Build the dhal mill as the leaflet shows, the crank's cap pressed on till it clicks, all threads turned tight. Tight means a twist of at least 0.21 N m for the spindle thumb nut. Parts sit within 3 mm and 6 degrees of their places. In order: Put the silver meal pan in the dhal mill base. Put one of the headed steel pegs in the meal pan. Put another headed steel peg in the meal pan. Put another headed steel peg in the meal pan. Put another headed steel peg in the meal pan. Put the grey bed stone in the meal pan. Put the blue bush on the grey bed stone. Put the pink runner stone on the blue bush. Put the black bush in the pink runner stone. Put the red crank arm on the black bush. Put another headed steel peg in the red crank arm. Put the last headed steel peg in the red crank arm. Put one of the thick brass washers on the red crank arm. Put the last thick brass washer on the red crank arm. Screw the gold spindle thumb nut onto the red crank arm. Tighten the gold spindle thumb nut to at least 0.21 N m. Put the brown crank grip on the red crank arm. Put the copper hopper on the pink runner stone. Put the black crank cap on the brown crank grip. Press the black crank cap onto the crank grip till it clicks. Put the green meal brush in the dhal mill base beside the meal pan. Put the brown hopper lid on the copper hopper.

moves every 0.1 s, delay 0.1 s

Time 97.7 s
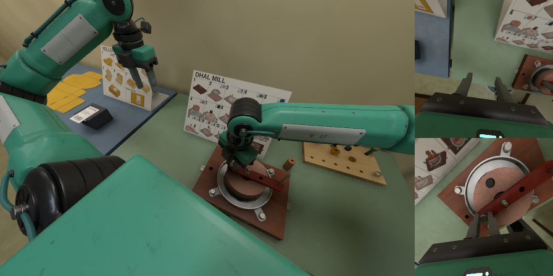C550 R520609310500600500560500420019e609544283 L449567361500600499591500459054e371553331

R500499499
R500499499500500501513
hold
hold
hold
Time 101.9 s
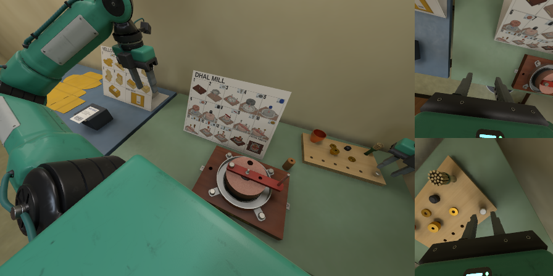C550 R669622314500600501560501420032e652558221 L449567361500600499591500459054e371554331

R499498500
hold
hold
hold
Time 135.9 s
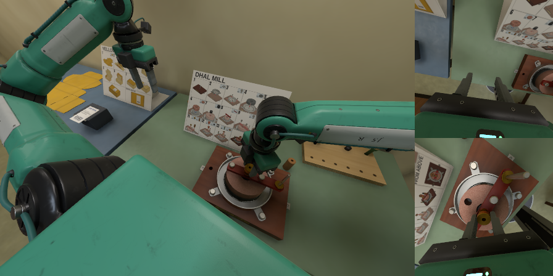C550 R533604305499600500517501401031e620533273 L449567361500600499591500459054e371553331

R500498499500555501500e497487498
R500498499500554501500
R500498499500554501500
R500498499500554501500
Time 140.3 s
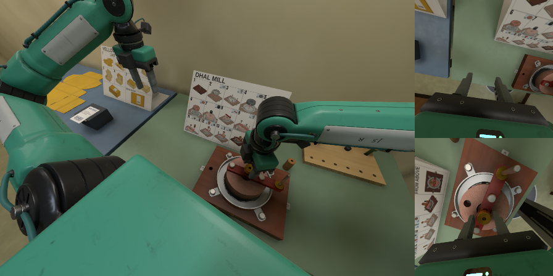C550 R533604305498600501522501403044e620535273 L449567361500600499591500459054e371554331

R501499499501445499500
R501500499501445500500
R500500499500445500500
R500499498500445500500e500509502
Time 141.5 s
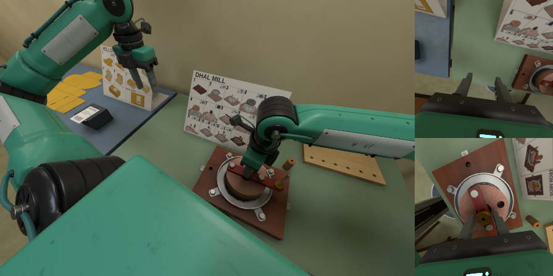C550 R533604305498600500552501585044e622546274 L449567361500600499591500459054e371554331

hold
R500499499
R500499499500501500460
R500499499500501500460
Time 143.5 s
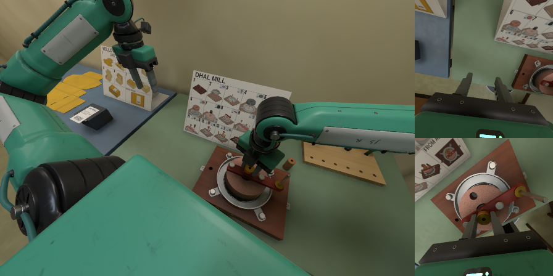C550 R533604305499600500550501414031e620536273 L449567361500600499591500459054e371554331

R500499499500556501500
R499498499500555501500
R500498499500556500500
R500498499500555500500e495486499
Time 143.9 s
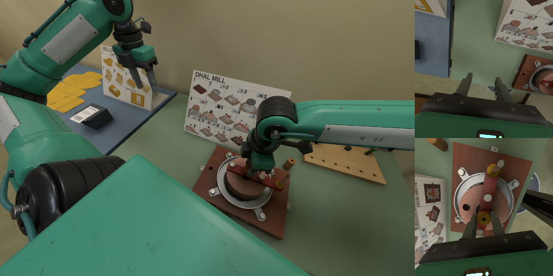C550 R533604305499600500483500401031e620532272 L449567361500600499591500459054e371553331

R500498499500555500500
R500498499500555500500
R500498499500556501500e494486498
R500498500500556501500
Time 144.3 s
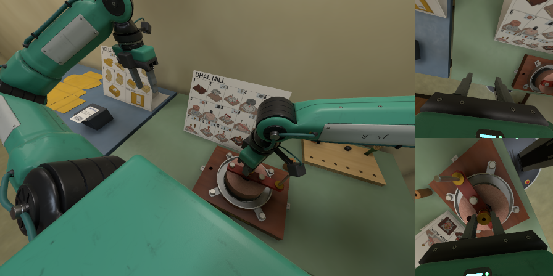C550 R533604304499600501413499451031e617525271 L449567361500600499591500459054e371554331

R500498500500555501500
R500498500500555501500
R500498500500555501500e492483497
R500498500500555500500
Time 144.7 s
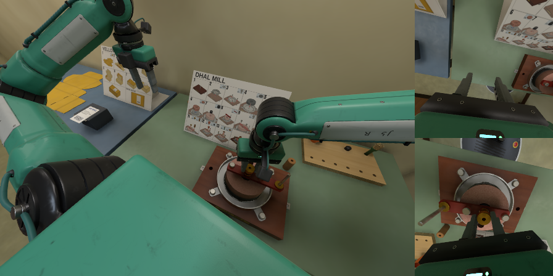C550 R533604304499600501402499518031e616521271 L449567361500600499591500459054e371554331

R500498500500556500500
R500498500500556501500
R501498500500556501500e491481495
R501498499500555500500
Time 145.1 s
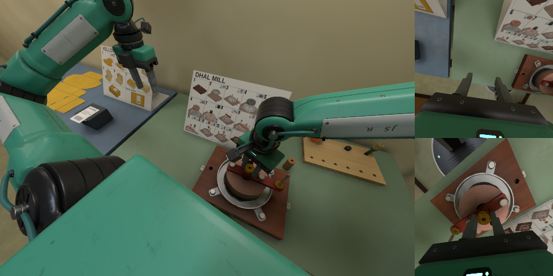C550 R533604304499600500452499588031e611511269 L449567361500600499591500459054e371553331

R501498499500552500500
R501498499500533500500
R501497499500513500500
hold
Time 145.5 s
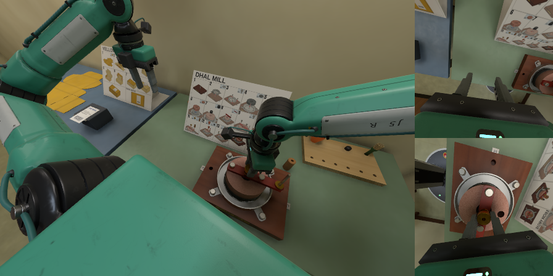C550 R533604304498600501509500600031e608506267 L449567361500600499591500459054e371553331

hold
R501497499500500500512
hold
hold
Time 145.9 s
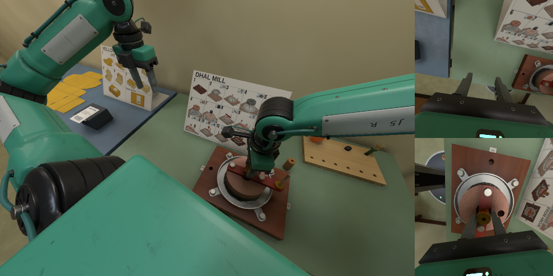C550 R533604305498600501510500600043e608506267 L449567361500600499591500459054e371553331

hold
R500500499500488500500
R500500499500467500500
R500500499501451499500
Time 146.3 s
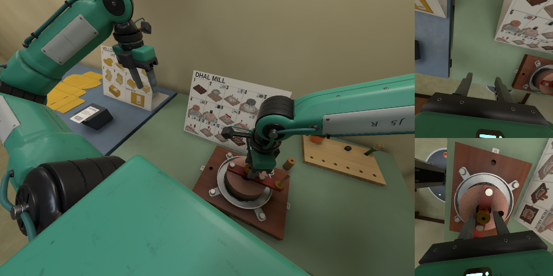C550 R533604305498600500489500599043e610508268 L449567361500600499591500459054e371553331

R500500498501445499500
R500499498501445500500
R500499498500445500500e509518504
R501500499500445500500
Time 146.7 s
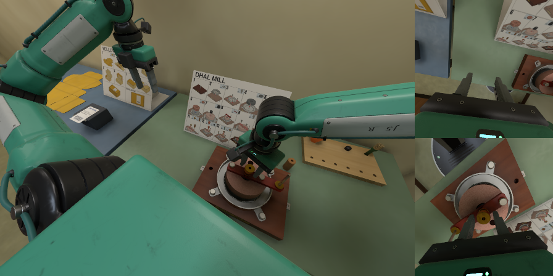C550 R533604305499600501429498570043e613514269 L449567361500600499591500459054e371553331

R500500499500445500500
R500500499501445500500
R500499499501445500500
R501499498501445500500e504513502
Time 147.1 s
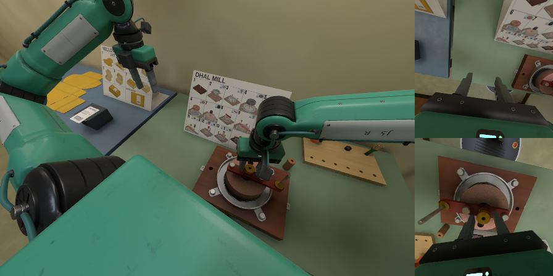C550 R533604305499600500400499498043e616522271 L449567361500600499591500459054e371554331

R500499498500445500500
R500499498500445500500
R500500499501445500500
R501500499501445500500
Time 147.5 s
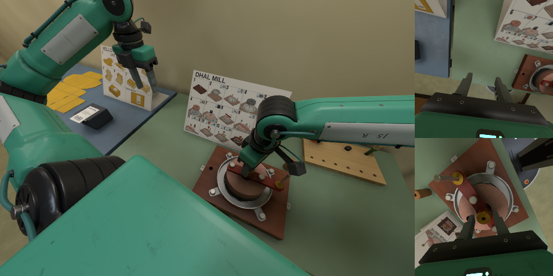C550 R533603305499600500431499428043e618527272 L449567361500600499591500459054e371553331

R500499499501445500500e501512503
R500499499501444500500
R500499499500444500500
R500500498500445499500
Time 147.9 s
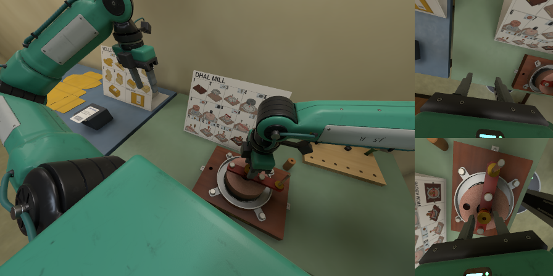C550 R533604305498600501503501400043e620533272 L449567361500600499591500459054e371553331

R500500498501445500500e500509502
R500499498501445500500
R500499499500445500500
R500499499500445500500
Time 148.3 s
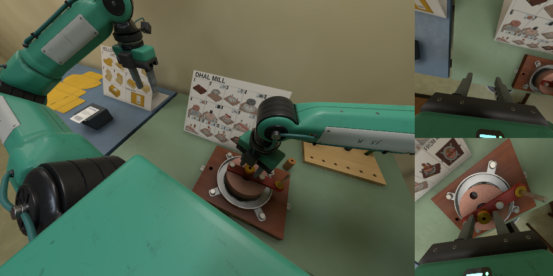C550 R533604304498600501573502432043e621537273 L449567361500600499591500459054e371553331

R501500499500445500500
R501499499501445500500e501509501
R501499499501445499500
R500499498501445499500
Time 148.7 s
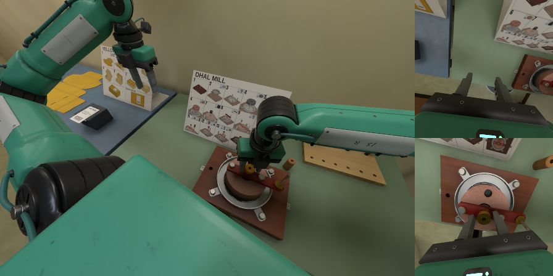C550 R533604305498600501600502504043e621542273 L449567361500600499591500459054e371554331

R499500498500445500500
R500500499500445500500e501508501
R501499499500445500500
R500499498501456500500
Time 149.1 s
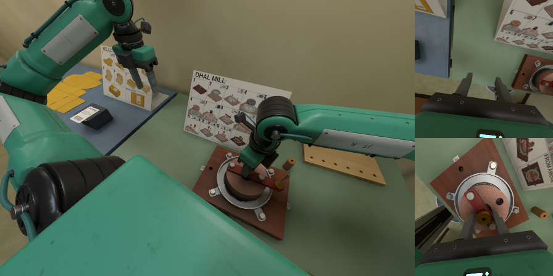C550 R533604305499600500567501574043e622545274 L449567361500600499591500459054e371554331

R500499498501477500500
hold
hold
hold
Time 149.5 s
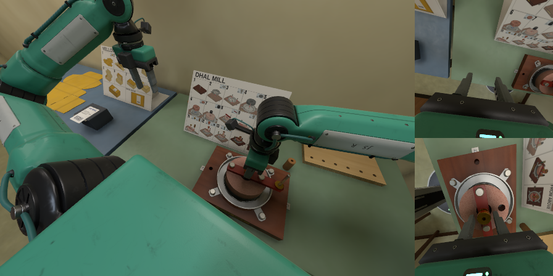C550 R533604304498600501542500591043e622547274 L449567361500600499591500459054e371554331

R500500499500501500460
R500500499500500500460
R500499499500500500460
hold
R500499499500512500500
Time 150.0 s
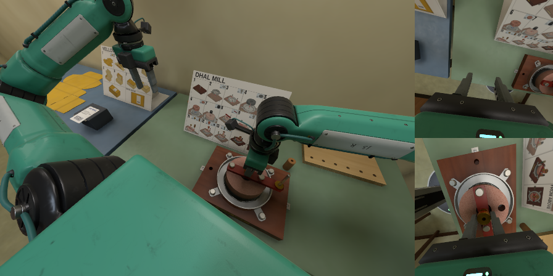C550 R533604305499600501542500591031e622547274 L449567361500600499591500459054e371554331

R500499499500533500500e499494500
R500499499500549500500
R500499499500555500500
R500499499500555500500e500491499
